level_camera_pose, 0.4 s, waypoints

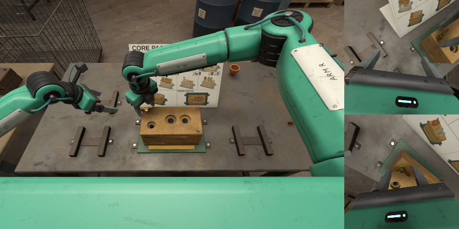R -104 518 364, 0 100 0, 66 0 75, 58. L -262 496 381, 40 82 41, 72 0 -70, 110. Base. Head 0 57. Camera 670, 0 84 54, 100 0 0
R474629341500600500566500575058 L435624345540582541572500430110 B500500500 E500500

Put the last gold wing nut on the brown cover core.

R485621342499600501570500572061 L434624345540582541572500430110
